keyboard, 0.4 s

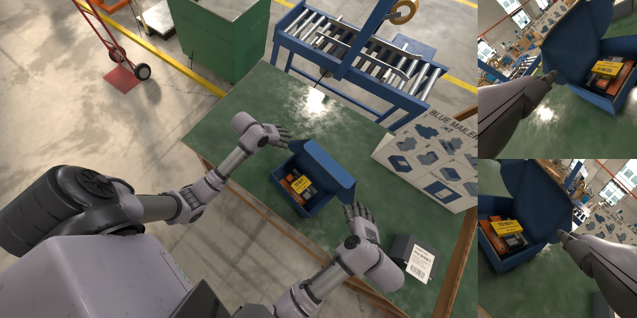R 391 724 8, 0 100 1, 49 -1 87, 29, tips 55 104 75, 30 142 98, 5 154 102, -20 144 97, -44 122 85. L 125 724 340, 0 100 0, -96 1 -28, 28, tips 56 -104 74, 30 -140 101, 5 -154 102, -20 -144 98, -44 -122 85. Base. Camera 1696, 0 93 36, 100 0 0

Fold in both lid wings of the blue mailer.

R> d1 w24 q21 L> d25 s4 e21 index 1 -1 -3
